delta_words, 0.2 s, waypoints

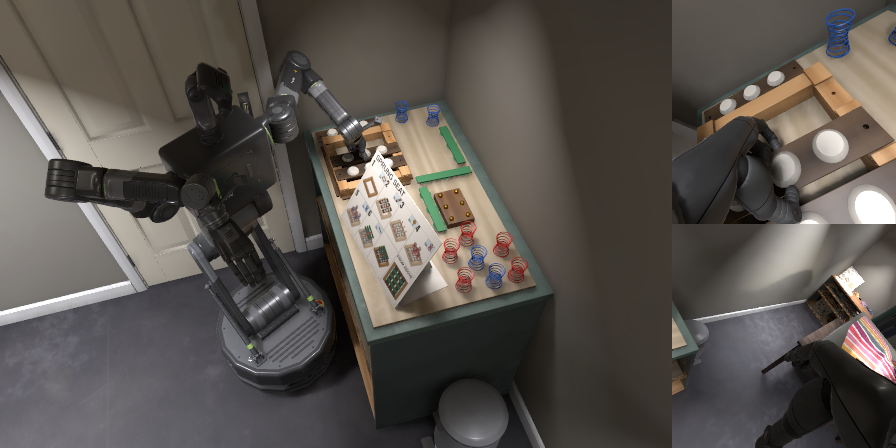R -307 1144 783, 0 100 0, 66 0 -75, 96, tips 15 -12 123, 21 106 124, 4 106 125, -13 107 122, -28 104 102. L -9 1549 1532, 28 95 -14, 22 -21 -95, 31, tips 16 -15 112, 16 -77 111, 6 -45 63, -10 -43 56, -22 -42 51. Base. Camera 1607, -6 79 61, 100 8 0

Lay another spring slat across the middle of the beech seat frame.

R right 0 L right 0 tipaway 0 close 15t500489498i501508499m500500500r500501500l500500500 B500500500
